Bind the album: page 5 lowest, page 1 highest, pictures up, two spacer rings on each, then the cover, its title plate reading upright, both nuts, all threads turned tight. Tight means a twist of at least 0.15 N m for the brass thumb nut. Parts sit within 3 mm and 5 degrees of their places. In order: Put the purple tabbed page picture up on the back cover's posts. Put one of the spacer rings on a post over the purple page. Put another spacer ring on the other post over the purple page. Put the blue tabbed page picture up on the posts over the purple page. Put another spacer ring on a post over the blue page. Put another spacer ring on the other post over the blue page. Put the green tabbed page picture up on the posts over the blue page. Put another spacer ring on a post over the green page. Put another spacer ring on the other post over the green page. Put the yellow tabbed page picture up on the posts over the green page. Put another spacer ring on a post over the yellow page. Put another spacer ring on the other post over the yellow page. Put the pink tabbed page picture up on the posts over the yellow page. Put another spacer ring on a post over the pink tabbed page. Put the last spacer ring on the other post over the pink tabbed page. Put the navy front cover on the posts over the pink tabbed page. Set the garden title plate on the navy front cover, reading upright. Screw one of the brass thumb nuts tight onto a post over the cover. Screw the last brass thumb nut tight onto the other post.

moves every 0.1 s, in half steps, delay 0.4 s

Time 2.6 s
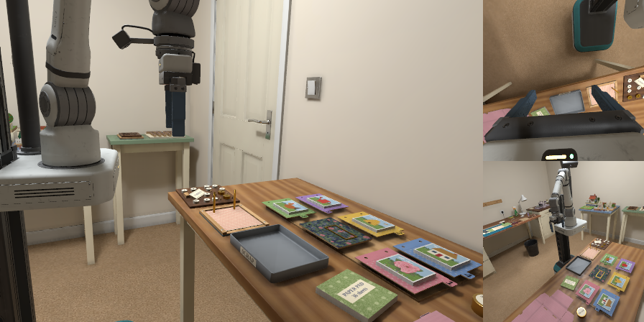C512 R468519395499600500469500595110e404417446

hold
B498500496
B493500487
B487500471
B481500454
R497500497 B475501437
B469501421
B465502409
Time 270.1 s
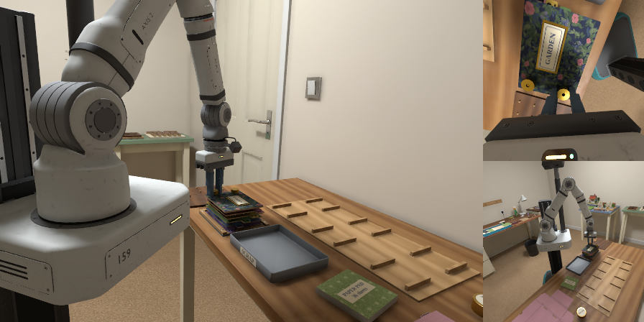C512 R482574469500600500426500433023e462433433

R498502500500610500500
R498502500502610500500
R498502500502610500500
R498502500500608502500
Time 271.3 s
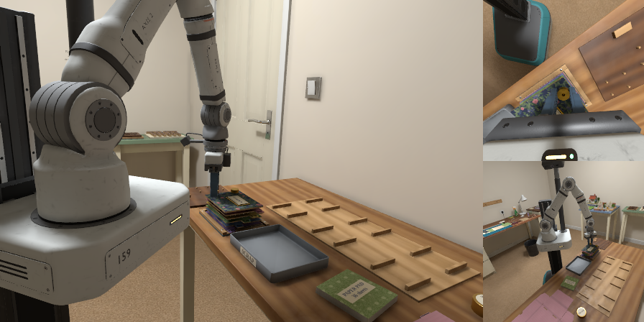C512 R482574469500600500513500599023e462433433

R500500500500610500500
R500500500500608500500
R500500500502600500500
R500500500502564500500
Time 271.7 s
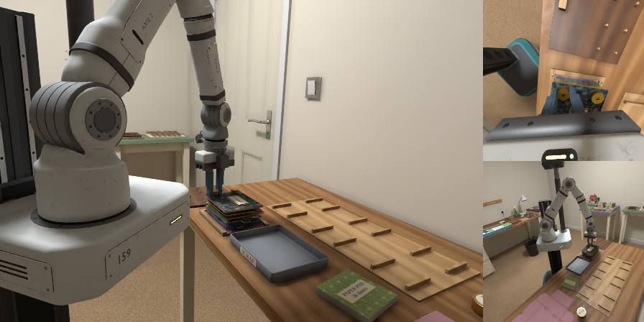C512 R482574469500600500580500560023e462433433

hold
hold
R500500500500500500500
hold
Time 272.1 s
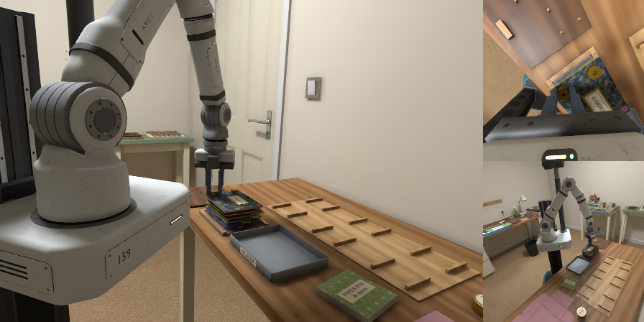C512 R482575469500600500599500485023e462433433

hold
R500500500500500500510
R500500500500500500508
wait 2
R500500500500492500500
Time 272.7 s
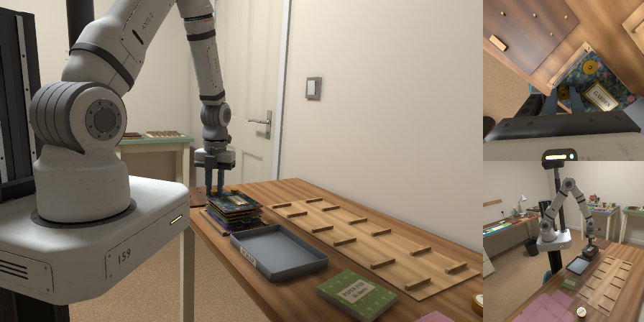C512 R482575469500600500597500475023e462433433

R500500500500454500500
R500500500500414500500
R500500500500394500500
R500500500500390500500
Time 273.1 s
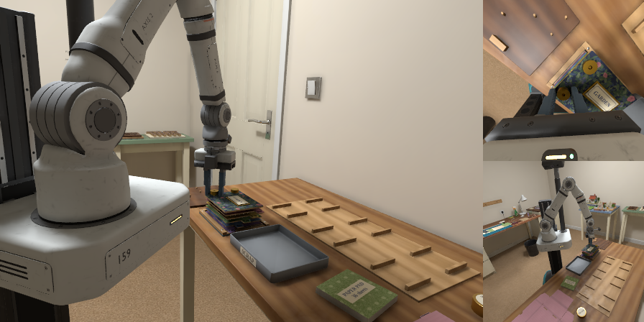C512 R482575469500600500597500475031e462433433

R500500500500388500500
R500500500498388500500
R500500500498388500500
R500500500500390500500
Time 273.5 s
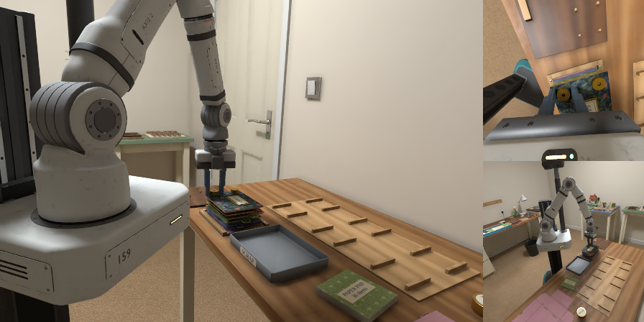C512 R482575469500600500593500537031e462433433

R500500500500390500500
R500498500500390500500
R500498500500388500500
R500500500500388500500
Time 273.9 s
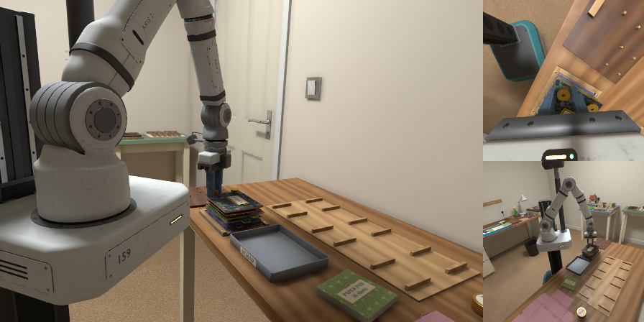C512 R482575469500600499535501594031e462433433

R500500500500390500500
R500500500500390500500
R500500500500388500500
R500500500500388500500
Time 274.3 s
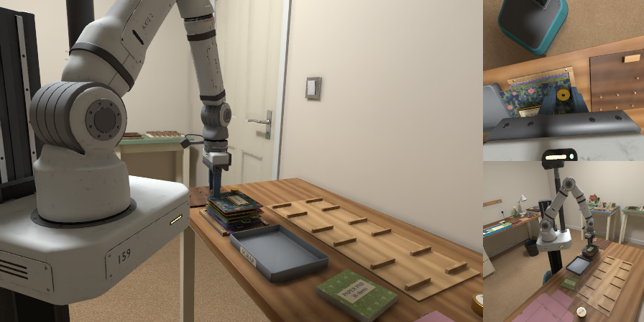C512 R482575469500600500454500589031e462433433

R500500500500390498500
R500500500500390498500
R500500500500388500500
R500500500500388500500
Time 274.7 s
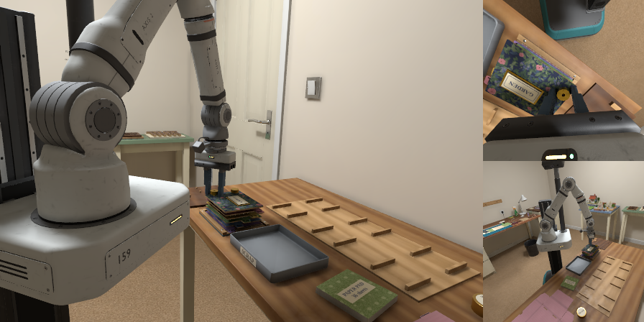C512 R482575469500600500404500526031e462433433

R500500498500390500500
R500498498500390500500
R500498500500388498500
R500500500500388498500
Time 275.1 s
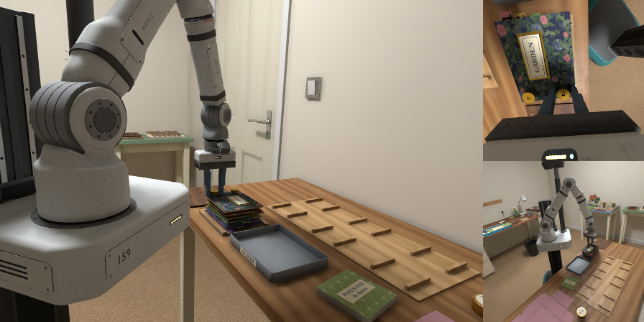C512 R482575469500600500415500447031e462433433

R500500500500390500500
R500500500500390500500
R500500500500388500500
R500500500500396498500
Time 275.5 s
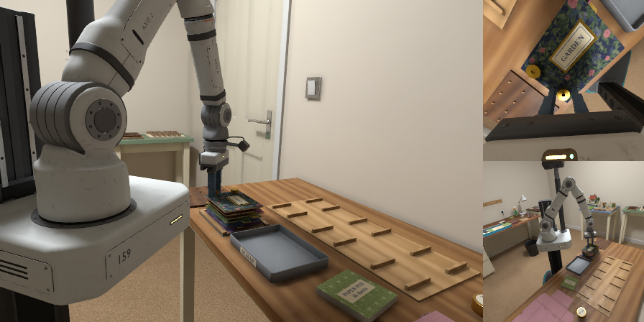C512 R482575469500600500492500400031e462433433

R500500500500436498500
R500500500500476500500
hold
hold
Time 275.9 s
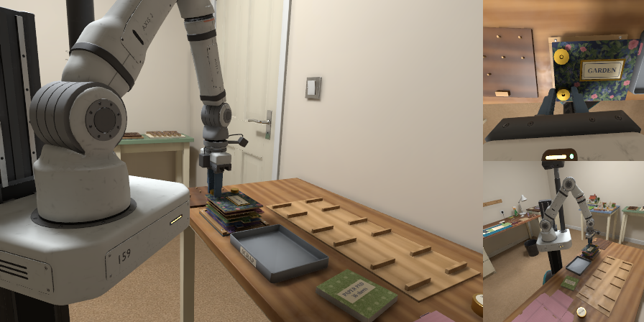C512 R482575469500600500560500420031e462433433

R500498500500502500485
hold
R500498500500500500500
hold
R500498500500508500500
